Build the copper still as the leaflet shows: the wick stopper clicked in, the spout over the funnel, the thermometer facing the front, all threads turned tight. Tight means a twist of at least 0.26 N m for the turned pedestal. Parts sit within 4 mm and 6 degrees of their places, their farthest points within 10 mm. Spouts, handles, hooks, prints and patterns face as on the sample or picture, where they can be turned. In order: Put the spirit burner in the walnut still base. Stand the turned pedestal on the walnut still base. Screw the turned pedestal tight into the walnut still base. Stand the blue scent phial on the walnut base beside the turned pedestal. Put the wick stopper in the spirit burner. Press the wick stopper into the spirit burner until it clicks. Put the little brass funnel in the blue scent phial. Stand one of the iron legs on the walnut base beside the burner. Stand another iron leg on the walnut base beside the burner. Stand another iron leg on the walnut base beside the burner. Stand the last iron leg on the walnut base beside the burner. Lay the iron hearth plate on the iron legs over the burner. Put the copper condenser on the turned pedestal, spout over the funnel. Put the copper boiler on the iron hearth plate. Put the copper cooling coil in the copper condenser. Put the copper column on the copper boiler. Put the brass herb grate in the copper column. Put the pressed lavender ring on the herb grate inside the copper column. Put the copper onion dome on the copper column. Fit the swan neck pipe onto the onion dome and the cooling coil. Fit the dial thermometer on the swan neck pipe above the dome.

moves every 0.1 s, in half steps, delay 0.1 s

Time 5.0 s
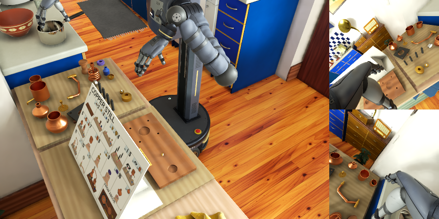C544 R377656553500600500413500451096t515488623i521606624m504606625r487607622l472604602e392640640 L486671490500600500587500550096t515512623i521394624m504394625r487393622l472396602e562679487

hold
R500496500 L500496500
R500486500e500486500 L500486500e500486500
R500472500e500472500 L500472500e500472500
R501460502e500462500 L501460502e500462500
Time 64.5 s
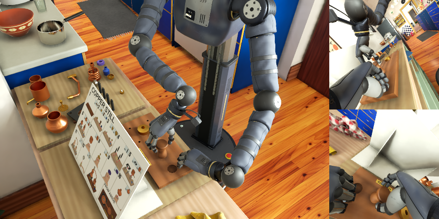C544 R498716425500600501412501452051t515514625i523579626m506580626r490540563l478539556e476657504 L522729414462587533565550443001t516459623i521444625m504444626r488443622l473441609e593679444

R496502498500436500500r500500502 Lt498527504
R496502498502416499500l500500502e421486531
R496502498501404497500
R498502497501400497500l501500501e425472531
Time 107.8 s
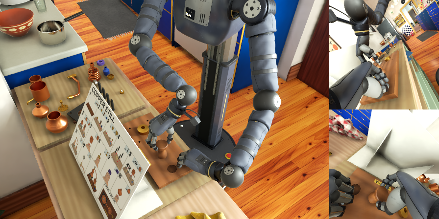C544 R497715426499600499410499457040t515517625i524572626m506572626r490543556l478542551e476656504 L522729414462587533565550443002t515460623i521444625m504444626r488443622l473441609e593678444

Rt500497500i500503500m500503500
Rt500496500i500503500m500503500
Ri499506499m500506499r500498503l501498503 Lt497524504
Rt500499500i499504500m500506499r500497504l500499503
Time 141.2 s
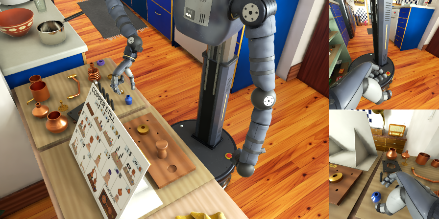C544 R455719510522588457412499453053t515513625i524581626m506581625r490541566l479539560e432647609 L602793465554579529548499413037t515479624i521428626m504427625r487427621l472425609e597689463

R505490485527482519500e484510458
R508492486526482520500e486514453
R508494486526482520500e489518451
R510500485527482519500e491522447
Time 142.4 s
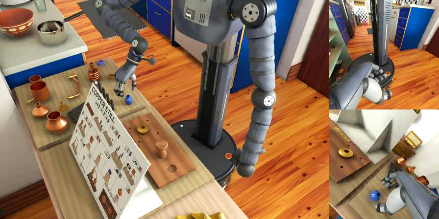C544 R457718506500600500429500430053t515513625i524581626m506581625r490541566l479539560e428655588 L602793465554579529548499413037t515479624i521428626m504427625r487427621l472425609e597689463

R502534499t500502500l501500500
R500540500t500505499i500497500m500498500l500500499
R500540500t499499499i500499499l500500501
R500534500l500499500
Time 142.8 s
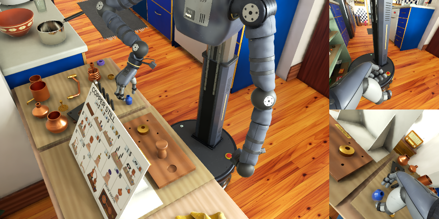C544 R457724506500600500429500430048t516516625i524579626m506579625r490541566l479539559e429657588 L602793465554579529548499413037t515479624i521428626m504427625r487427621l472425609e597689463

R500526500i500501500l501500500
R500514500
hold
hold
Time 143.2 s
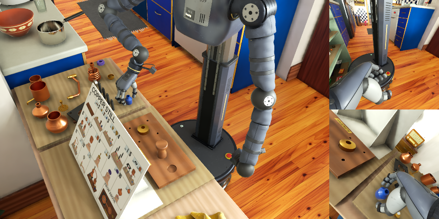C544 R457730506500600500429500430050t515514624i524579625m506579625r490541566l479539559e431659588 L602793465554579529548499413037t515479624i521428626m504427625r487427621l472425609e597689463

Rt500504500i500496500m500496500
Rt500505500i500495500m500495500
Ri500495500m500495500
Rt500504500i500495500m500495500
Rt500503500i500495500m500495500
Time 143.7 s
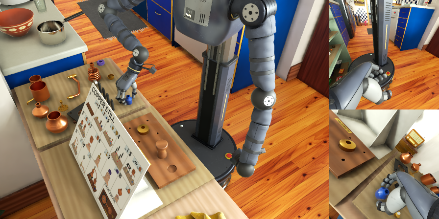C544 R457730506500600500429500430042t515518624i524575625m506575625r490541566l479539559e431659588 L602793465554579529548499413037t515479624i521428626m504427625r487427621l472425609e597689463

Rt500503500i500495500m500495500
Rt500503500i500495500m500495500
Rt500503500i500495500m500495500
Rt500503500i500495500m500495500
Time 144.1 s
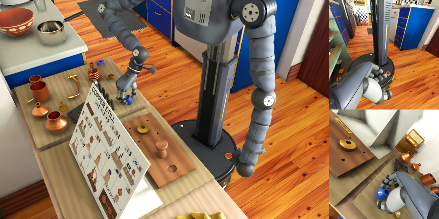C544 R457730506500600500429500430032t515522624i524569625m506568625r490541566l479539559e431659588 L602793465554579529548499413037t515479624i521428626m504427625r487427621l472425609e597689463

Rt500501500i500499500m500499500
Rt501508499i499497499m500498499r500500499l500500499
Rt501514497i499495498m500496498r500500497l500500497
R500498500t501515497i499494498m500494497
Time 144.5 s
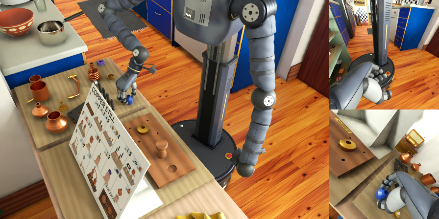C544 R457730506500600500429500430029t515522624i524566626m506566625r490541565l479539559e431659588 L602793465554579529548499413037t515479624i521428626m504427625r487427621l472425609e597689463

R501482497t501515497i499492498m500493497r500500497l500500497
R505466490498498501500r500500497e489488490
R515458467498494501500m500493498l501501498
R529456443500492500500r499500497l501501498
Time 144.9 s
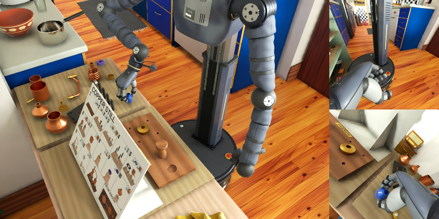C544 R458725504499600499429499429027t515524624i524566625m506566625r491541561l479539555e430658587 L602793465554579529548499413037t515479624i521428626m504427625r487427621l472425609e597689463

R539458425502490499500
R548462417502488499500r500501497l500500498
R554466416500486500500e512516404
R558468418500486500500r500501498l500501498e517512401
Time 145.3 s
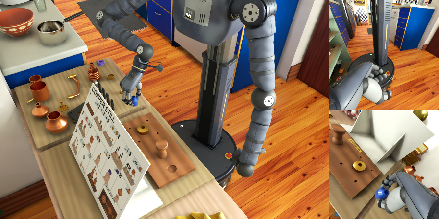C544 R467716488500600500436500424027t515524624i524566625m506566625r490541558l479540553e430662572 L602793465554579529548499413037t515479624i521428626m504427625r487427621l472425609e597689463

R558470418500486500500e524510404
R561470419498484501500e529508408
R564472420498484501500r499501499l500501499e533502410
R565476421499484498500e536498413
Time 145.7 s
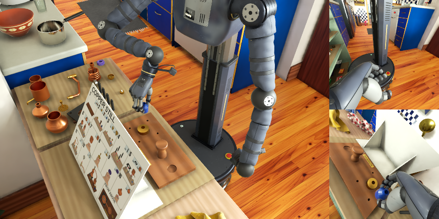C544 R480710470500600500445499417027t515524624i524566625m506566625r490542557l479541551e435664551 L602793465554579529548499413037t515479624i521428626m504427625r487427621l472425609e597689463

R565478421499482498500e541496417
R565480421500482500500e545492419
R565484419500482500500e549490422
R564488417498482501500e552488427
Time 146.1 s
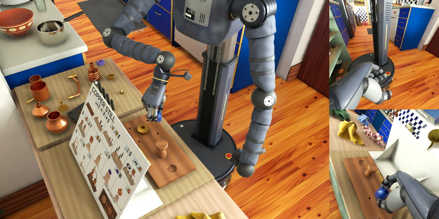C544 R495705452500600500456500410027t515524624i524566625m506566625r490542556l478542551e444663532 L602793465554579529548499413037t515479624i521428626m504427625r487427621l472425609e597689463

R563494418497482499500e555486432
R559500416497482499500
R552512412499484498500
R542524411500484500500
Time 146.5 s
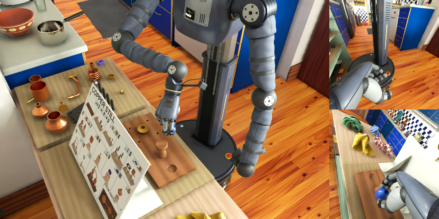C544 R508705434500600500469500405027t515524624i524566625m506566625r490542556l478542551e456660517 L602793465554579529548499413037t515479624i521428626m504427625r487427621l472425609e597689463

R524540416498484501500
R506554421497484499500
R489558439497488499500
R476556456497490499500
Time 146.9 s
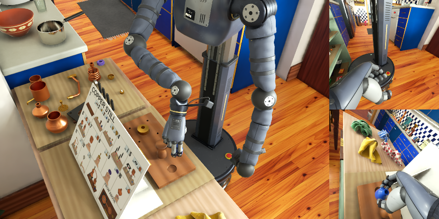C544 R513714416500600500480500402027t515524624i524566625m506566625r490542556l478542551e470658507 L602793465554579529548499413037t515479624i521428626m504427625r487427621l472425609e597689463

R474548472497492499500e516498492
R475538482499494498500
R483520491
R492508498
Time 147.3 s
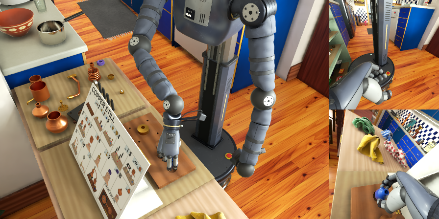C544 R508723410501600500486500401027t515524624i524566625m506566625r490542556l478542551e475658505 L602793465554579529549499413037t515479624i521428626m504427625r487427621l472425609e597689463

hold
hold
hold
R498504501501500502500
R498510501
